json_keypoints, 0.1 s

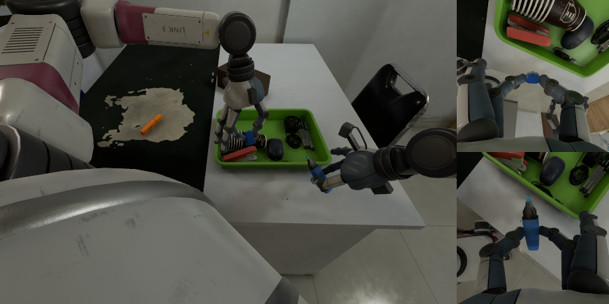R 542 113 123, 4 55 -83, 100 -6 1, 19, tips 0 -21 144, 23 81 144, 0 15 145, -23 81 144. L 489 311 165, -2 -25 -97, 94 -33 7, 18, tips 0 18 144, 23 -81 144, 0 -18 146, -23 -82 144. Camera 173 57 540, 46 48 -75, 72 -69 0
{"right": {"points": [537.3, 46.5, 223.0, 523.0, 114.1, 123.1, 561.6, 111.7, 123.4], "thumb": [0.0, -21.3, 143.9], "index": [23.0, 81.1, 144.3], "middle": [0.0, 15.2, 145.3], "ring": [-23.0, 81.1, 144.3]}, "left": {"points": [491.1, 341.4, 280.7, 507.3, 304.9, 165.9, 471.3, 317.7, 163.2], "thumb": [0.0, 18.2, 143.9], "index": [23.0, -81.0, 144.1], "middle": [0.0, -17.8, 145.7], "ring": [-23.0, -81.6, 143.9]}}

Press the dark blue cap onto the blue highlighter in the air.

{"right": {"points": [531.1, 53.8, 231.7, 525.2, 127.7, 136.6, 549.2, 125.6, 136.5], "thumb": [0.0, 6.7, 130.9], "index": [23.0, 81.0, 144.3], "middle": [0.0, -20.7, 123.9], "ring": [-23.0, 81.0, 144.3]}, "left": {"points": [518.7, 314.8, 297.0, 525.4, 266.7, 186.7, 502.8, 272.4, 185.3], "thumb": [0.0, -6.8, 131.9], "index": [23.0, -80.6, 144.3], "middle": [0.0, 21.2, 123.6], "ring": [-23.0, -81.7, 143.9]}}
